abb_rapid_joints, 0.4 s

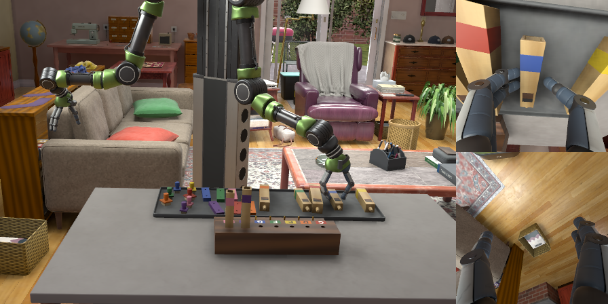R joints 55 13 78 -35 -112 -62, 274 -599 115, 0 0 -100, 100 0 0, 126, tips 0 -75 146, 12 74 147, -12 74 147. L joints 78 1 78 -29 -47 -117, 152 667 33, 15 10 -98, -55 84 0, 37, tips 0 28 145, 12 -26 147, -12 -26 146. Torso joints 786. Base. Camera 1790 1198 722, -81 -49 -31, -53 85 3
T_ROB_R: MoveAbsJ [55.0,12.6,78.3,-34.7,-112.4,-62.4], vmax, fine, tool0;
T_ROB_R: g_MoveTo 126.1;
T_ROB_R: Set_thumb [0.0,-74.8,145.6];
T_ROB_R: Set_index [11.5,73.6,146.7];
T_ROB_R: Set_middle [-11.5,73.6,146.7];
T_ROB_L: MoveAbsJ [78.3,0.9,78.3,-29.1,-46.9,-117.5], vmax, fine, tool0;
T_ROB_L: g_MoveTo 37.1;
T_ROB_L: Set_thumb [0.0,27.9,145.2];
T_ROB_L: Set_index [11.5,-26.3,146.6];
T_ROB_L: Set_middle [-11.5,-26.3,146.2];
Set_torso [786.3];
Set_base [0.0,0.0,0.0];

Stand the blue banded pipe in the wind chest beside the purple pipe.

T_ROB_L: MoveAbsJ [78.3,1.2,77.8,-29.3,-46.6,-117.2], vmax, fine, tool0;
T_ROB_L: g_MoveTo 27.6;
T_ROB_L: Set_thumb [0.0,23.8,145.2];
T_ROB_L: Set_index [11.5,-21.3,146.5];
T_ROB_L: Set_middle [-11.5,-22.4,146.2];
Set_base [0.0,-0.1,0.0];
